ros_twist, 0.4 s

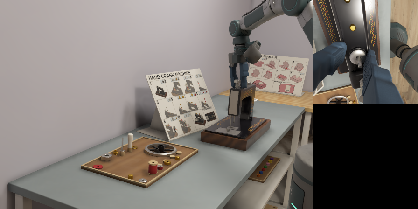R 296 -529 238, -13 15 -98, -67 72 20, 34. Base. Camera 498 1157 521, 10 -97 -23, -99 -11 5

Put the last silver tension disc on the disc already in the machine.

twist: {linear: {x: -0.002, y: 0.003, z: 0.034}, angular: {x: 0.00, y: 0.00, z: 0.00}}
gripper: {position: 0.034}
cmd_vel: {linear: {x: 0.000, y: 0.000}, angular: {z: 0.000}}
